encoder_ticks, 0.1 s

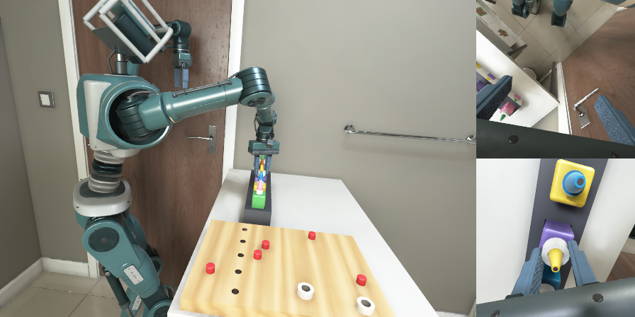R joints 112 27 -127 89 -68 66 148, 506 -151 129, 0 0 -100, -99 12 0, 33. L joints -17 140 65 115 149 -94 65, 265 146 427, 0 0 -100, 0 100 0, 110. Torso joints 442. Base. Camera -46 -980 479, 45 84 -29, 89 -45 7
3324,2353,607,3061,1276,2797,3731,33,1857,3645,2790,3356,3741,973,2787,110,442,0,0,2048

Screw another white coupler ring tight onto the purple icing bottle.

3331,2349,595,3061,1286,2788,3857,25,1857,3646,2790,3355,3741,973,2787,110,441,0,0,2048
